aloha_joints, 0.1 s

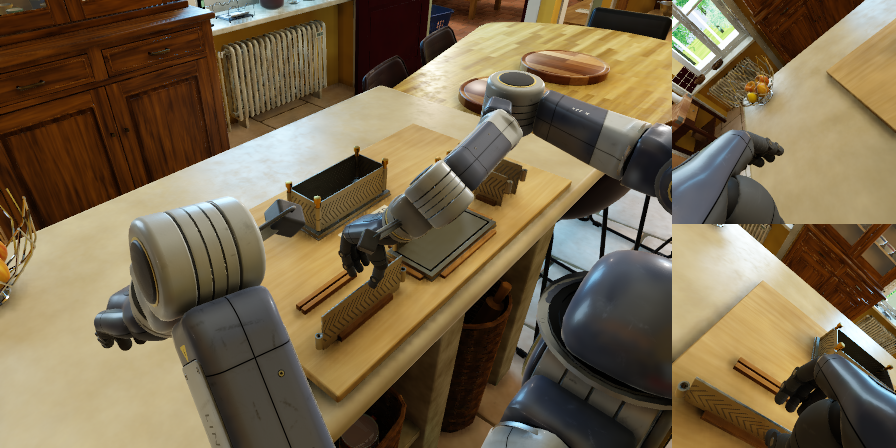R joints 3 92 -93 98 55 -94 100, 452 56 122, 1 0 -100, 100 -10 1, 26, tips 15 26 124, 21 68 125, 4 68 126, -12 68 121, -28 70 109. L joints 86 84 -51 104 83 -93 14, 419 403 269, 0 0 -100, -100 0 0, 96, tips 15 12 123, 21 -106 124, 4 -106 125, -13 -107 122, -28 -104 102. Torso joints 613. Base. Camera 81 538 677, 54 -60 -60, -75 -66 -1
[1.497, 1.471, -0.896, 1.821, 1.455, -1.626, 0.242, 1.00, 0.015, 0.012, 0.123, 0.021, -0.106, 0.124, 0.004, -0.106, 0.125, -0.013, -0.107, 0.122, -0.028, -0.104, 0.102, 0.054, 1.604, -1.615, 1.711, 0.953, -1.642, 1.744, 0.27, 0.015, 0.026, 0.124, 0.021, 0.068, 0.125, 0.004, 0.068, 0.126, -0.012, 0.068, 0.121, -0.028, 0.070, 0.109, 0.613, 0.000, 0.000, 0.000]

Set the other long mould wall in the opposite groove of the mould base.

[1.498, 1.470, -0.897, 1.819, 1.455, -1.626, 0.241, 1.00, 0.015, 0.012, 0.123, 0.021, -0.106, 0.124, 0.004, -0.106, 0.125, -0.013, -0.107, 0.122, -0.028, -0.104, 0.102, 0.057, 1.595, -1.622, 1.713, 0.943, -1.636, 1.748, 0.27, 0.015, 0.028, 0.124, 0.021, 0.067, 0.126, 0.004, 0.068, 0.126, -0.012, 0.066, 0.121, -0.028, 0.068, 0.109, 0.613, 0.000, 0.000, 0.000]
